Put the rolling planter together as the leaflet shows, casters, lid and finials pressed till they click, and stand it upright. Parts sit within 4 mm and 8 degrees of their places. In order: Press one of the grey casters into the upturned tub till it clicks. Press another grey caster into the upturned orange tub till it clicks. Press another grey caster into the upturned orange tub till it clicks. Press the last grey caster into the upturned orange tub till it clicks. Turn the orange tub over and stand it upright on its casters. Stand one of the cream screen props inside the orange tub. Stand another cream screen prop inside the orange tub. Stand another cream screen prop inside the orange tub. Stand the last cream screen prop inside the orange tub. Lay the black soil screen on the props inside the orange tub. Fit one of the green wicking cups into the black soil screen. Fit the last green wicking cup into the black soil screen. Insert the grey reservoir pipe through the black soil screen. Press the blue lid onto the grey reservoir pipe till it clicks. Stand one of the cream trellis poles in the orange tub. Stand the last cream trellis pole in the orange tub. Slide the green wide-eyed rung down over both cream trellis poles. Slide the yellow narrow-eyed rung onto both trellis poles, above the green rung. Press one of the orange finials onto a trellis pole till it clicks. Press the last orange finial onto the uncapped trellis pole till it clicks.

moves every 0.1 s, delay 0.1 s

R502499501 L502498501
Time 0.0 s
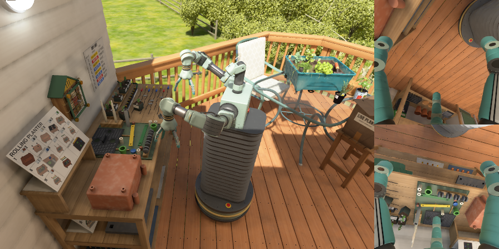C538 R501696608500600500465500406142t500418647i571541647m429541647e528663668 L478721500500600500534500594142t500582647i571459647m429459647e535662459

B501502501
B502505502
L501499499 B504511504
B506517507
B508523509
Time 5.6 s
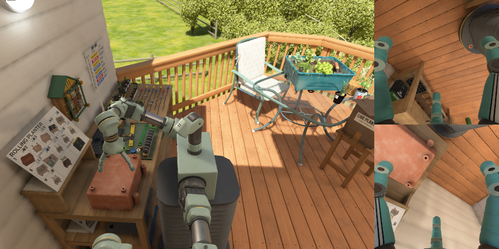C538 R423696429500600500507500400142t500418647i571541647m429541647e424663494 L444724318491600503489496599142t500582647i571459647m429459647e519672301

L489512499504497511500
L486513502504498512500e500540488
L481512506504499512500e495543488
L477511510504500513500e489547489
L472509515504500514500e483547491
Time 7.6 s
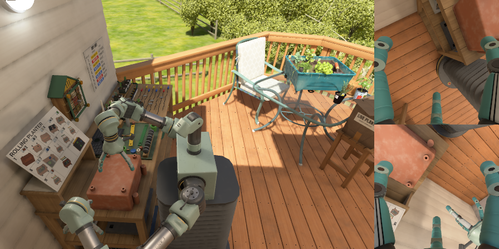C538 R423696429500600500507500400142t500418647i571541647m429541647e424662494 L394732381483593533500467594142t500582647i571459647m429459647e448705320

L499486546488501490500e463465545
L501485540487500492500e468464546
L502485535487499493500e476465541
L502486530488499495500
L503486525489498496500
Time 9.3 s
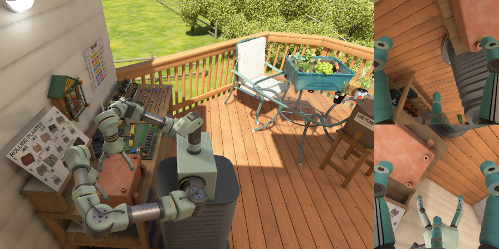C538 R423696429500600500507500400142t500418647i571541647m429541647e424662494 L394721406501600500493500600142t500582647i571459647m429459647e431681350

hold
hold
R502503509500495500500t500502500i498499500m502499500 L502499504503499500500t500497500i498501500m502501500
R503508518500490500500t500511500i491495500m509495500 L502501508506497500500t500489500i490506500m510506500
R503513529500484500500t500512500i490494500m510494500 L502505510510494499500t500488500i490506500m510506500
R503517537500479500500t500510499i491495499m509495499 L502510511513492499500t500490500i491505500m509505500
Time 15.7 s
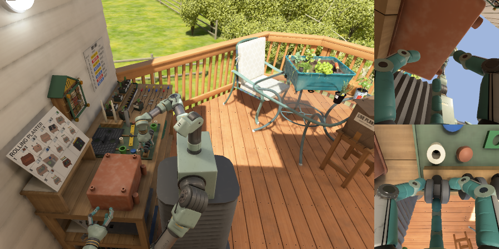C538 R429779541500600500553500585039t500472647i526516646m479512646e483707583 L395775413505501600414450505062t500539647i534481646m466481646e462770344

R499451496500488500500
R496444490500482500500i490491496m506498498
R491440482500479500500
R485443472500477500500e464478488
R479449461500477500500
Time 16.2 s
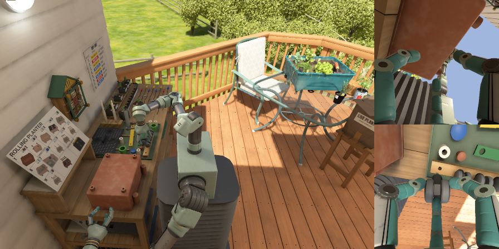C538 R426755536500600500530500595038t500472647i526516646m480512645e479702582 L395775413505501600414450505062t500539647i534481646m466481646e462770344

R474459453501477500500
R471468446501477499500
R470476443500477499500i490490496
R468482441500477500500
R468486440499477501500
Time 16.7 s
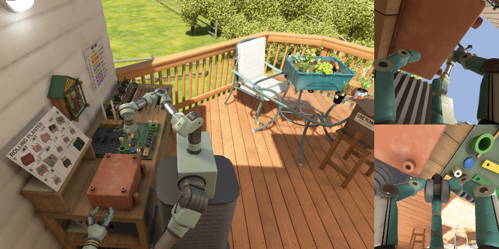C538 R414742516500600501499499600038t500472647i526516646m480512645e459693573 L395775413505501600414450505062t500539647i534481646m466481646e462770344

R468489439499477500500
R467491439499477500500
R467493439500477500500
R467495439500477501500
R467496440499477501500
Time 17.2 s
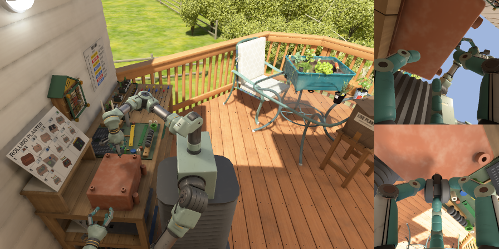C538 R399739490501600501465500594038t500472647i526515646m480512645e437686553 L395775413505501600414450505062t500539647i534481646m466481646e462770344

R467496440499477501500
R467496440499477501500
R467497440500477501500
R467498441500477501500
R469498444499479501500
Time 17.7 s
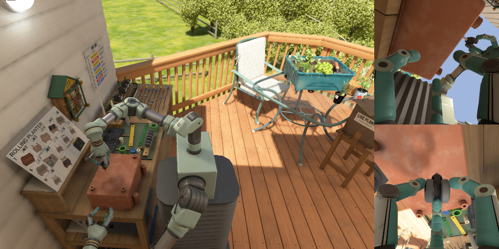C538 R384738464500600501435500576038t500472647i526515646m480512645e422682527 L395775413505501600414450505062t500539647i534481646m466481646e462770344

R473498450499481501500i490489495m505499498
R478498459499484501500
R483498468500487501500
R488498478500491501500
R494499488
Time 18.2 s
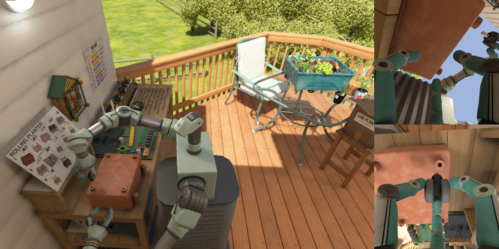C538 R373738443500600500417500556038t500472647i527515646m481512645e416681499 L395775412505500600414450505062t500539647i534481646m466481646e462770344

R498499496
R501499500499499501500
hold
hold
Rt500509496m504499499
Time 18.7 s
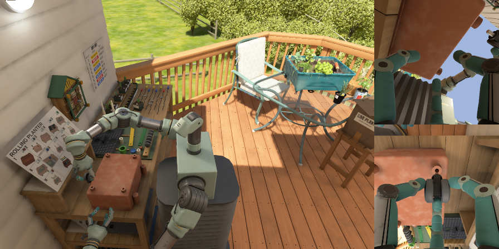C538 R372738442499600500416500554038t500472647i527515646m481512645e416681498 L395775412505501600414450505062t500539647i534481646m466481646e462770344

hold
hold
hold
R502499502
R502499503
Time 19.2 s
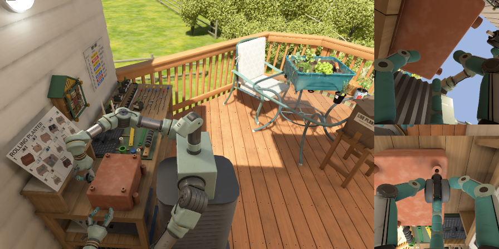C538 R372738442499600500416500554038t500472646i527515646m481512645e416681498 L395775412505500600414450505062t500539647i534481646m466481646e462770344

hold
hold
Ri489490495m503498499
hold
hold
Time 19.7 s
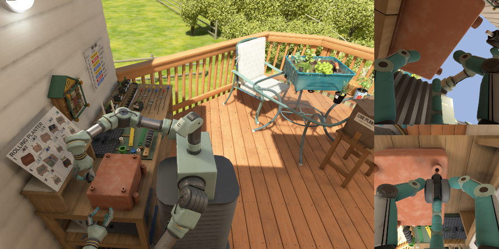C538 R372738442499600500416500554038t500472646i526515646m480512645e416681499 L395775412505500600414450505062t500539647i534481646m466481646e462770344

R501502501503500500500
R501506500506499500500
R501508498507499501500
R501509498507499501500
R501511499
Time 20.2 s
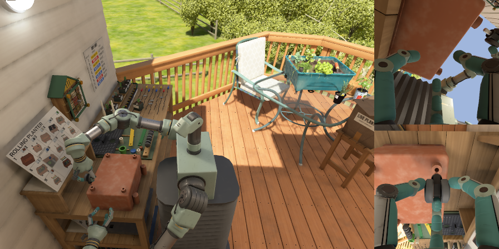C538 R372740442499600506416496553038t500472646i526515646m480512645e416681495 L395775412505500600414450505062t500539647i534481646m466481646e462770344

R502513501
R502511502
R501508502
R501505501
R501504501
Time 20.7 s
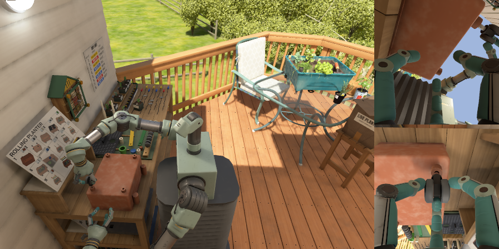C538 R372745442499600509415494553038t500472646i526515646m480512645e415684493 L395775412505501600414450505062t500539647i534481646m466481646e462770344

hold
hold
hold
R502503501t500513496i484487492m507497497
R502508501t501522491i473481484m520489490
R502511501t500531484i463475473m530483480
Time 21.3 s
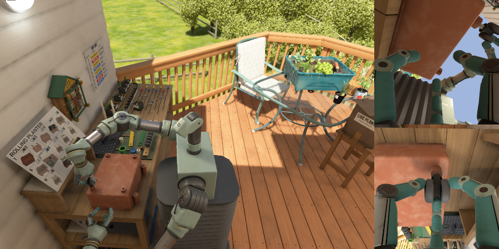C538 R372746441499600509415494553038t500472646i526515646m480512645e415684493 L395775412505500600414450505062t500539647i534481646m466481646e462770344

R501511501t501531483i463474472
R501509501
R501508501
R501509501
R501512501
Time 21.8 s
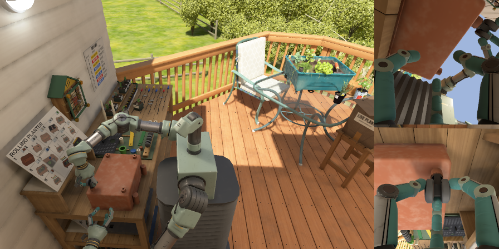C538 R372750442498600509416494553035t500474645i525516646m483511645e415687494 L395775412505501600414450505062t500539647i534481646m466481646e462770344

R501513501
Rt500529485i463477476m530481477
R501508501
R501503501
R501498501
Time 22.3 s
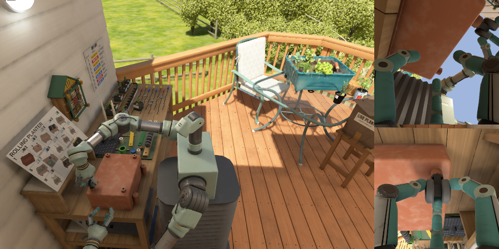C538 R372751442498600509416493553035t500474645i525516646m483511644e415687493 L395775413505501600414450505062t500539647i534481646m466481646e462770344

R501494501
R501493501
hold
hold
hold
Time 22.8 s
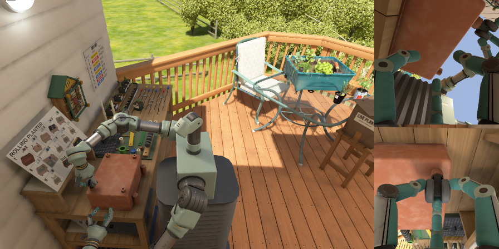C538 R372750442499600509415494553035t500474645i525516646m483511645e415686494 L395775412505500600414450505062t500539647i534481646m466481646e462770344

hold
hold
R501497501500500500500
R501499501
R502500501t500523490i471482484m524486484
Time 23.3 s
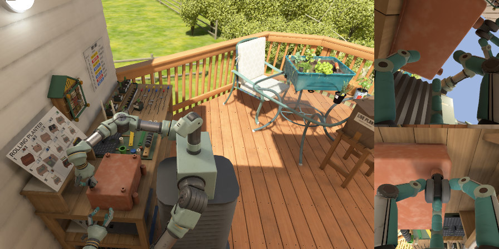C538 R372750442499600509415494553035t500474645i525516646m483511645e415686494 L395775412505500600414450505062t500539647i534481646m466481646e462770344

R502501501t500508497i489493496m509495495
R502500501t500499500i501500500m499500500
Rt500498500i501501500m498501500
Rt500497500i502501500m497502501
Rt500497500i502501500m496502501
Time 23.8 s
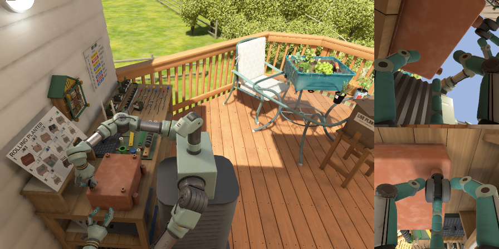C538 R372750441498600509415494553040t500471646i527518646m482512645e415686493 L395775412505500600414450505062t500539647i534481646m466481646e462770344

Rt500494500i505502500m487506501
Ri505501500m485507501
Rt500497501i502499500
Rm496502501
Ri499499500m500500501
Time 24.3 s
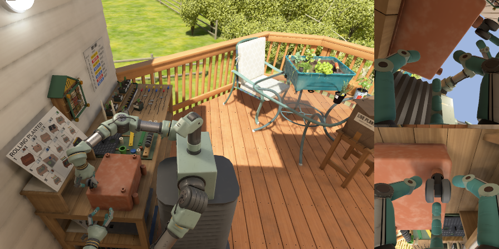C538 R372750441499600509415494553057t500465647i532518647m468519647e415686493 L395775412505500600414450505062t500539647i534481646m466481646e462770344

Rt500499500
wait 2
R502489501
R502479502t500499500i501500500
R503468505500502501500
R506463511499506501500
R514466525499511501500e506484527
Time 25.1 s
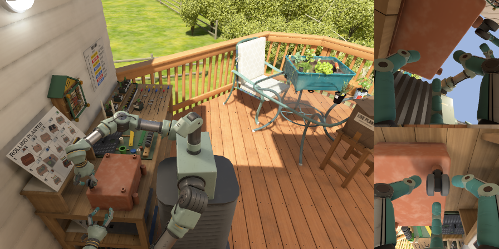C538 R372743442498600509416493554057t500463647i532518647m468518647e416681494 L395775412505500600414450505062t500539647i534481646m466481646e462770344

R521473540499515501500
R527483553499518501500
R530488558499519501500
R531492560499519501500
R531495559499519501500
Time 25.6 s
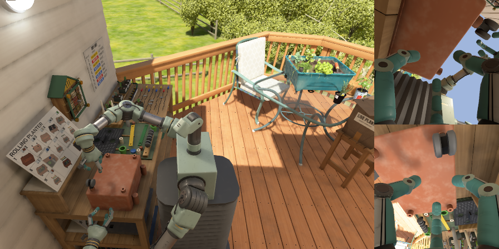C538 R380735458498600508429493570058t500463647i532518647m468518647e420677513 L395775412505500600414450505062t500539647i534481646m466481646e462770344

R531496559498519501500
R531498558498519501500
R531499559499519500500
R531500559499520500500
R531500559499520500500
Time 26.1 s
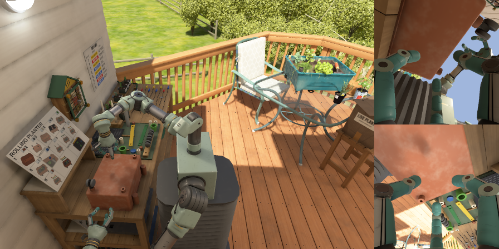C538 R394733486498600506455494589058t500463647i532518647m468518647e434679546 L395775413505501600414450505062t500539647i534481646m466481646e462770344

R531501558499519500500
R531502558499519500500
R531503558499519500500
R530505557499519501500
R530506557499519500500
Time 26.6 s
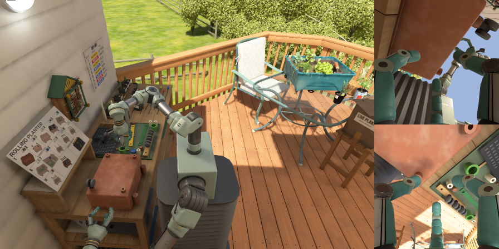C538 R407735512499600504482496598058t500463647i532518647m468518647e453684567 L395775413505501600414450505062t500539647i534481646m466481646e462770344

R530508557499519500500
R530511557499520500500
R530515555500520500500
R530519554500519500500
R528526551500519500500
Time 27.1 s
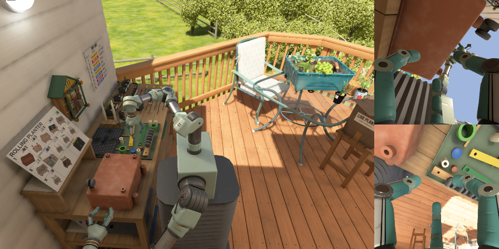C538 R420740537499600502512498599058t500463647i532518647m468518647e476695581 L395775413505501600414450505062t500539647i534481646m466481646e462770344

R525533547499519500500
R521542539499519500500
R517548530499519500500
R512549519500517500500
R507546511500515500500
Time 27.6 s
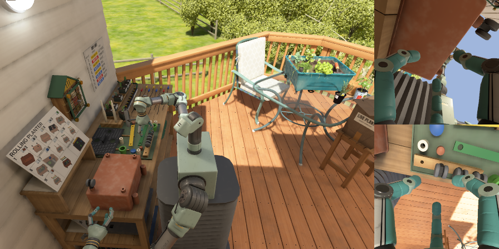C538 R428755554499600501537500593058t500463647i532518647m468518647e491705585 L395775413505501600414450505062t500539647i534481646m466481646e462770344

R504539504500512500500
R502531501500510500500
R502519500
R502508500500503501500
hold
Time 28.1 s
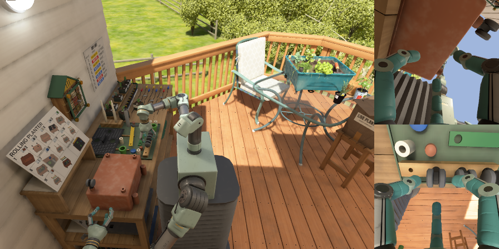C538 R430772557500600500553500585058t500463647i532518647m468518647e495708585 L395775413505501600414450505062t500539647i534481646m466481646e462770344

hold
hold
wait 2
R501498498
R500498497
R500497497
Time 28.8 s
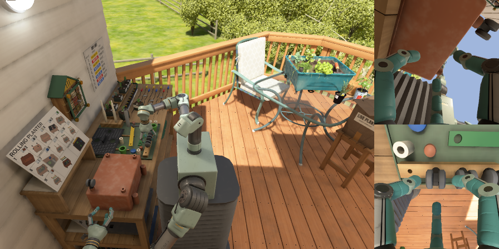C538 R430772557499600500554500584058t500463647i532518647m468518647e495708585 L395775413505501600414450505062t500539647i534481646m466481646e462770344

hold
hold
hold
R501508499
R501518499500500499500
R501525499
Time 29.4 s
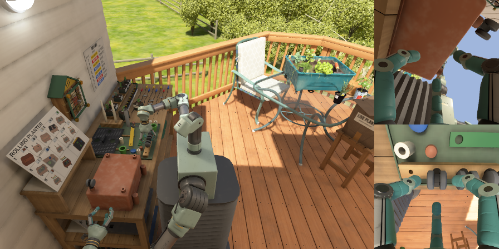C538 R430775557500600500554500584058t500463647i532518647m468518647e494708585 L395775413505501600414450505062t500539647i534481646m466481646e462770344

R501524499t500504500i496498500m504498500
R501519500t500505500m505497500
R501513500t500505500i496498500m505497500
R501506499t500505500i496498500m505497500
Rt500505500i496498500m505497500
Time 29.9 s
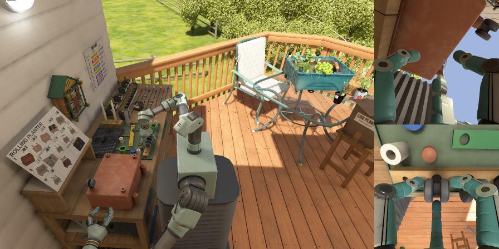C538 R430783557500600500553500585046t500469647i528516647m474515647e492708585 L395775413505501600414450505062t500539647i534481646m466481646e462770344

Rt500501500i499500500m505497500
Rt500499500m505497500
Rt500502499i499499499m502499499
Rt500506498i494496498m505497497
Rt500509498i490494497m509495496
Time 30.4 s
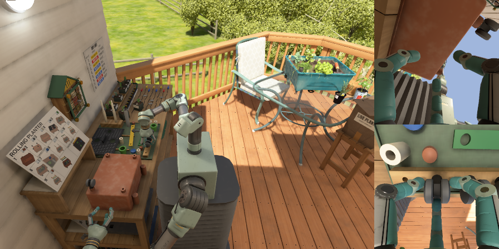C538 R430783557500600500553500584041t500471646i527516646m478513646e492708585 L395775413505501600414450505062t500539647i534481646m466481646e462770344

Rt500510497i487493496m511493495
Ri488493496
Rm510494496
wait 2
R501493499
R501487499
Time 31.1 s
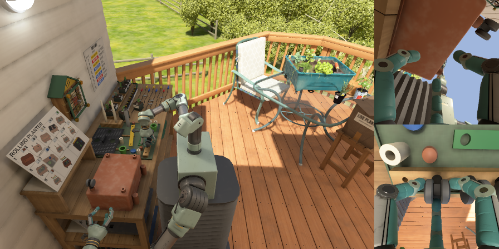C538 R430783557500600500554500584039t500471646i526516646m479512646e493708585 L395775413505501600414450505062t500539647i534481646m466481646e462770344

R501477499500499500500
R501469499500497500500
R500459498500492500500
R500452495500487500500
R500445487500482500500i490492496m511496496
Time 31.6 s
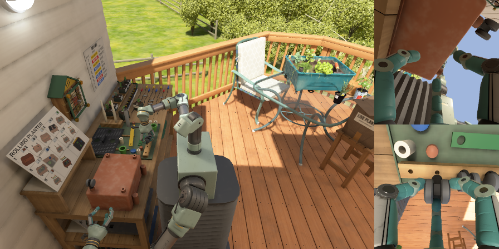C538 R430769556500600500547500588039t500471646i526516646m479512646e494707585 L395775413505501600414450505062t500539647i534481646m466481646e462770344

R499442478500480500500
R497446466500479500500
R496453456500479500500e466478493 Le499499501
R495463447500478500500
R495470442500478500500
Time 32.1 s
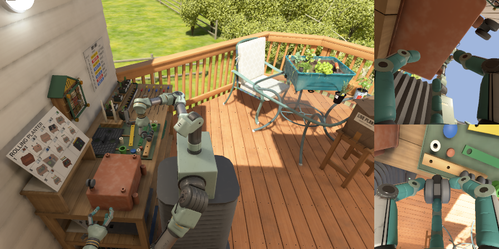C538 R428748542499600500517500599039t500471646i526515646m480513646e484700583 L395775413505501600414450505062t500539647i534481646m466481646e462770344

R495478438500479499500
R494482436500479500500i488493496m509494496
R494487434500479500500
R494489434500478500500
R494491434499478500500
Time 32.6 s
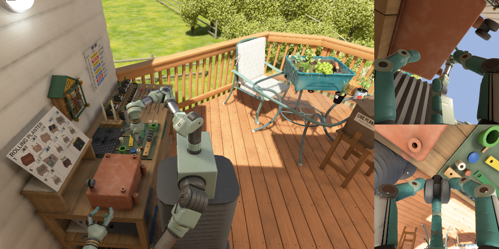C538 R425741514500600501485499599039t500471646i526516646m479512646e462689573 L395775413505501600414450505062t500539647i534481646m466481646e462770344

R494493434499478500500
R494494434499479500500
R493495434499479500500
R493496434499479500500
R493496434499478500500e456487442
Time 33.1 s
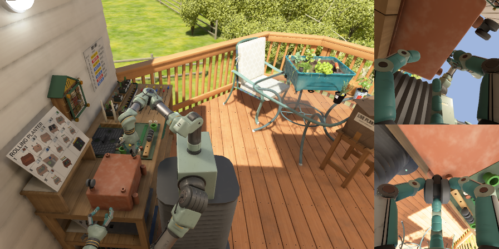C538 R421739486500600501454499589039t500471646i526516646m479512646e439682553 L395775413505501600414450505062t500539647i534481646m466481646e462770344

R494497434500478500500
R494497434500479500500
R494498435499479500500
R494498437499480500500m509496497
R494498443499481500500
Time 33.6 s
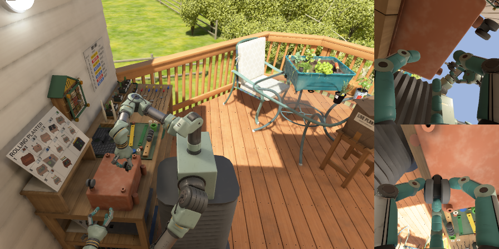C538 R418738457500600501428500570039t500471646i526516646m479512646e424678527 L395775412505501600414450505062t500539647i534481646m466481646e462770344

R496499451499483500500
R497499461499487501500
R498499471499490501500
R499498482500494501500
R500498492500497500500
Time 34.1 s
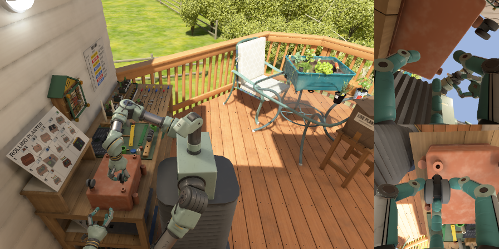C538 R416738441500600500417500555039t500472646i526516646m479512646e419676512 L395775412505500600414450505062t500539647i534481646m466481646e462770344

hold
R501499500
hold
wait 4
R502499503
hold
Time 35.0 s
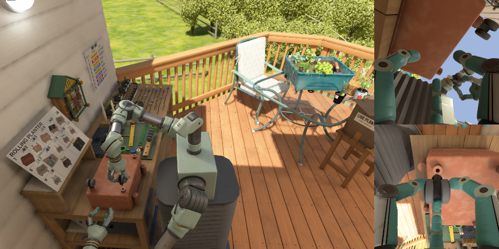C538 R416738439500600501416500554039t500472646i526516646m479512646e419676509 L395775412505500600414450505062t500539647i534481646m466481646e462770344

R502499503
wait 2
R501499501
hold
R501500501
R500506500
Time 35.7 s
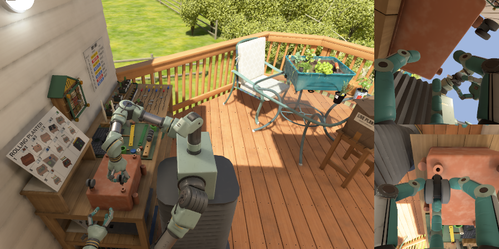C538 R416738440500600501416500554039t500472646i526516646m479512646e419676510 L395775412505500600414450505062t500539647i534481646m466481646e462770344

R499513500501500500500
R499516500
R499516500
R500512500
R501508501
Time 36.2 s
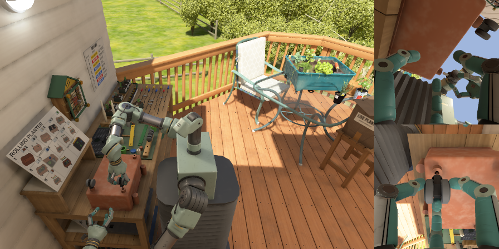C538 R416744439500600502416499554039t500472646i526516646m479512646e418679509 L395775412505500600414450505062t500539647i534481646m466481646e462770344

R501505501
R501505501
hold
hold
hold
